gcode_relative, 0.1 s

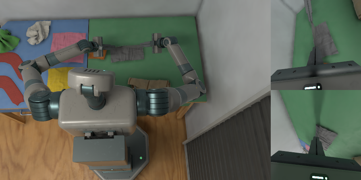R 642 -224 905, 35 63 -69, -89 0 -46, 2. L 626 -17 910, 36 -63 -69, -89 -1 -46, 2. Base. Camera -215 -135 2357, 34 -2 -94, -3 -100 1

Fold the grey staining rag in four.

T1 G91 G1 X-3.8 Y0.2 Z-4.4 A0.0 B-1.3 C-0.2 S0.0
T2 G91 G1 X-4.7 Y0.2 Z-4.9 A0.2 B-1.6 C0.0 S0.6
